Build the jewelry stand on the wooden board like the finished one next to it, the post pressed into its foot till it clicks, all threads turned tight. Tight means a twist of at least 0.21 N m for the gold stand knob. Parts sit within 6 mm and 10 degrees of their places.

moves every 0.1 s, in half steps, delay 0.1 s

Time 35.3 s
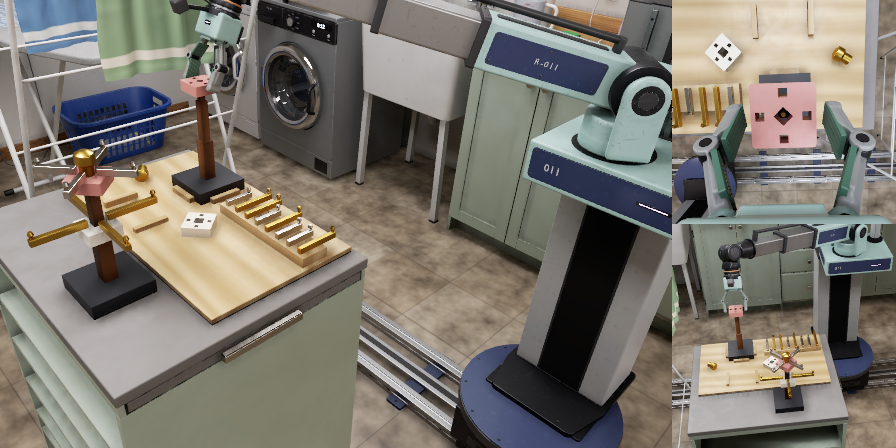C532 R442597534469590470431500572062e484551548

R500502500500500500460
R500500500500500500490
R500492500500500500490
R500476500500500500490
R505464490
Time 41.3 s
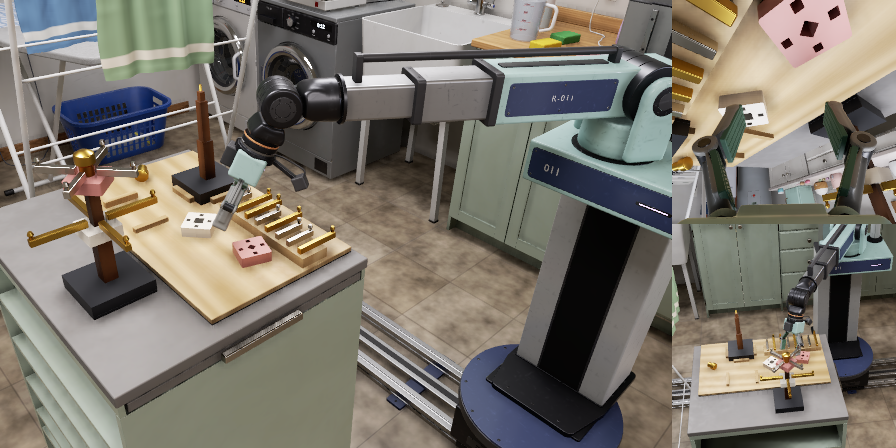C532 R460638479458590491502491400072e509586491

R481498513556392511500
R481498513556392511500
R482498514556390511500
R482498514558390509500
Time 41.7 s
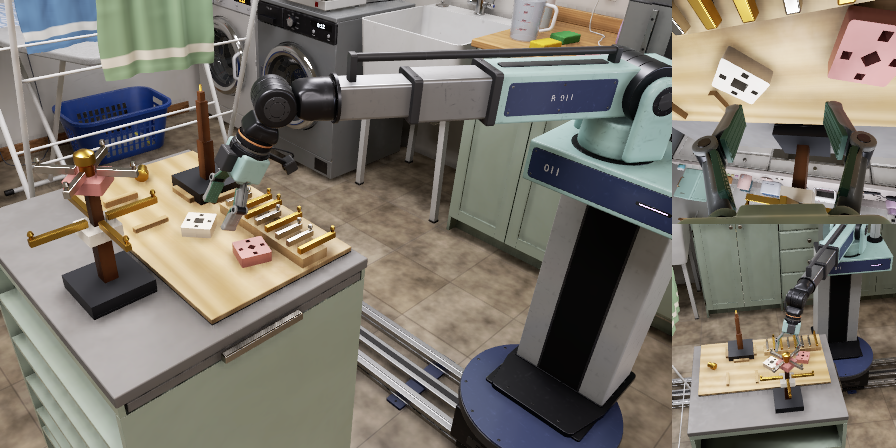C532 R457638481457590493558522421072e506586491

R480498515558392509500
R480498515559392508500
R480498515559392508500
R482498516559392506500
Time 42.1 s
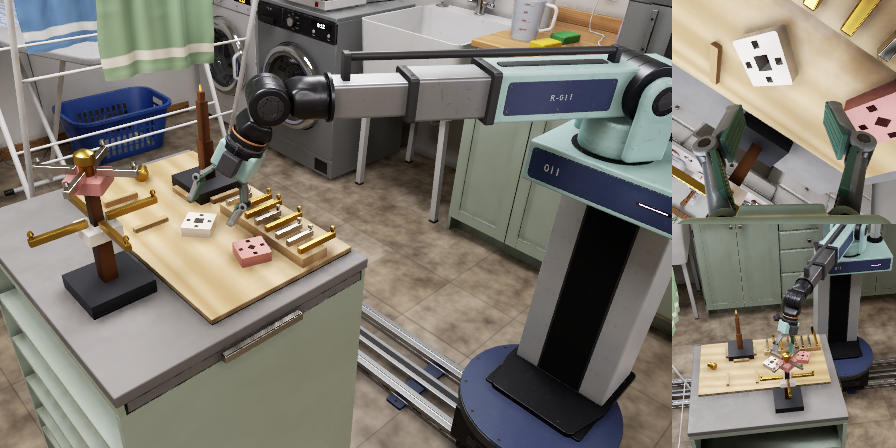C532 R454637484456590496588542478072e504586492

R480498517559392506500
R480496517560392504500
R478496518560392504500
R479496519560392504500
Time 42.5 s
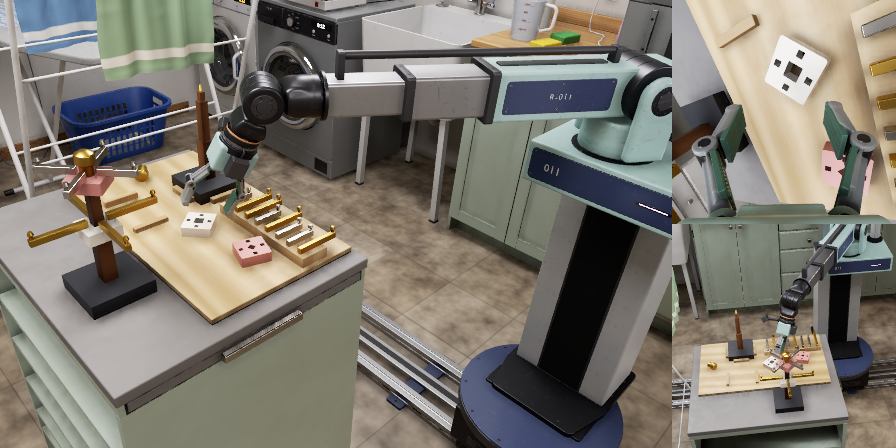C532 R451637487455589498580541544072e501586493

R480498521560392504500
R480502523559392502500
R480510523561394501500
R483514520551412500500
